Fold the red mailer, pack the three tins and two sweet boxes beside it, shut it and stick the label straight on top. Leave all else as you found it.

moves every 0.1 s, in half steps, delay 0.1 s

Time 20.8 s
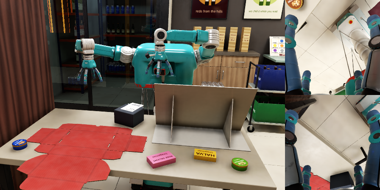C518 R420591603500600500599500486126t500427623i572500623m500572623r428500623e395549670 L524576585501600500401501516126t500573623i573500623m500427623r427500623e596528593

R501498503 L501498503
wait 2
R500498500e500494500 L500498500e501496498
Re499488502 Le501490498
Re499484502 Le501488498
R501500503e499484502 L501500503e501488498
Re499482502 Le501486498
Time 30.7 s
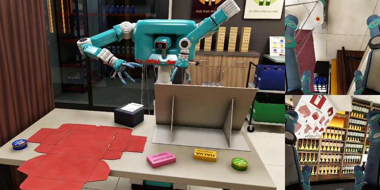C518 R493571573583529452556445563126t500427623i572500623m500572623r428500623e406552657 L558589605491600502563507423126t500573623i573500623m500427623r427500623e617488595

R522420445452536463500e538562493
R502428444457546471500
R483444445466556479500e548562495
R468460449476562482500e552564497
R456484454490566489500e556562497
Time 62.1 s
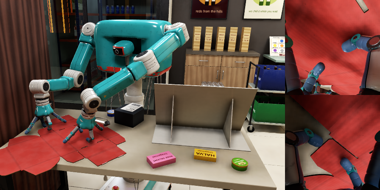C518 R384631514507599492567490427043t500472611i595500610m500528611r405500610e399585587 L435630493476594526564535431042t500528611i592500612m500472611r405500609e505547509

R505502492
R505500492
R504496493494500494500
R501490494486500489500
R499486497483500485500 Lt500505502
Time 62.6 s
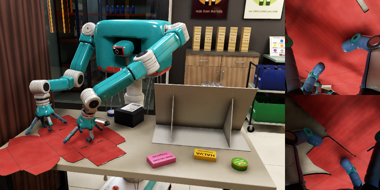C518 R385631513510599490567486427045t500470612i595500610m500528611r405500610e400585587 L435630493476594526564535431042t500528611i592500612m500472611r405500610e505547509

R499482497483500485500
R500478496487500487500t500503499
R503476495489500491500t500504499 Lt500504503
R508470491494500494500
R512466484t500505498
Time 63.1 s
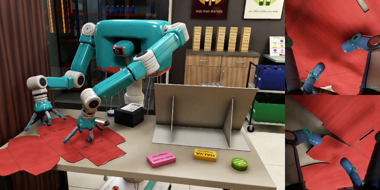C518 R386624512520595477564470430046t500469612i595500610m500528611r405500610e400587591 L435630493476594526564535431042t500528611i592500612m500472611r405500610e505547509

R519464477500500500500
R525464471503500502500t500506498 Lt500503502
R527468467507500507500t500502499
R527476467511500509500t500499500
R519484477507500507500t500498501
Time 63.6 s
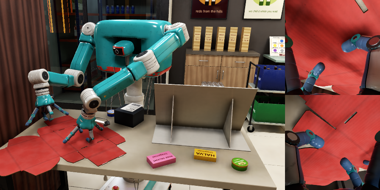C518 R391616506517597480565474429041t500474610i595500610m500528611r405500610e401584585 L435630493476594526564535431042t500528611i592500612m500472611r405500610e505547509

R506494490t500498501 Li502500498
R499498497
hold
R498500499 Li502500498
R489512510503500502500
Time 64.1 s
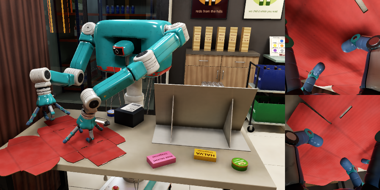C518 R393615504515597483566477428043t500472611i595500610m500528611r405500609e402581581 L435630493476594526564535431042t500527611i591500613m500472611r405500610e505547509

R475528525508500505500 Lt500503502
R466540535511498509500 Li504500497
R464544539511498509500
R471540531509500508500
R478530520506500506500 Li503500497
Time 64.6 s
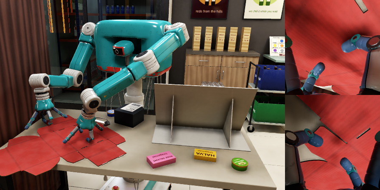C518 R385625513508599491567488427043t500472611i595500610m500528611r405500609e398584587 L435630493476594526564535431042t500527611i593500611m500472611r405500610e505547509

R490516508 Li503500497
R496506502 Li503500497
hold
hold
R497504498 Lt500502503
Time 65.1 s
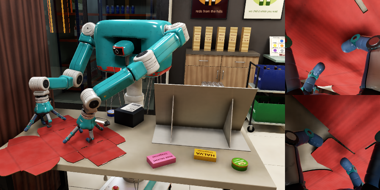C518 R384627514507599492568489427043t500472611i595500610m500528611r405500609e398585588 L435630493476594526564535431041t500527611i593500611m500472611r405500610e505547509

R496512500
R497516498
R499516497 Lt500503502
R504510493
R507504493
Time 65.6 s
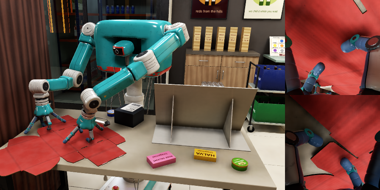C518 R384631513507599492568489427043t500472611i595500610m500528611r405500609e398585588 L435630493476594526564535431041t500527611i593500611m500472611r405500610e505547509

R505500492 Lt500504502
R504498493
R503494495494500494500
R500488496487500487500
R499484497483500485500
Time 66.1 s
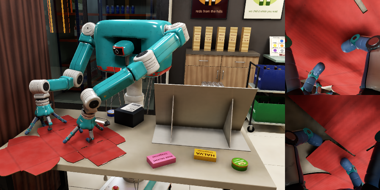C518 R385630512511599487567483428044t500470612i595500610m500528611r405500609e398585588 L435630493476594526564535431041t500527611i593500611m500472611r405500610e505547509

R501480498483500485500t500502499e508510514
R502478497489500488500
R503476495492500490500
R505472492
R508466486t500502499
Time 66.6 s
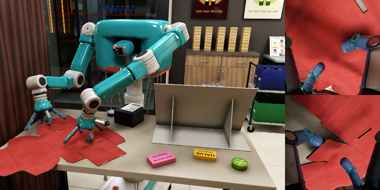C518 R386624511521595477565469430044t500471611i595500610m500528611r405500609e399587590 L435630493476594526564535431042t500527611i593500611m500472611r405500610e505547510

R515464479502500501500
R520464475504500505500
R526470469507500507500t500502500
R528478466511500509500
R518488478
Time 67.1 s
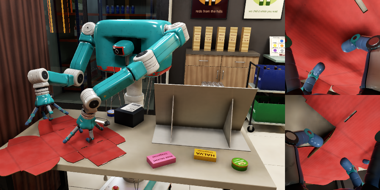C518 R392615504516597482566476429042t500473611i595500610m500528611r405500609e401581582 L435630493476594526564535431042t500527611i593500611m500472611r405500610e505547510

R504496493
R498498499500500500500
hold
R499500497t500500499
Rt500499500
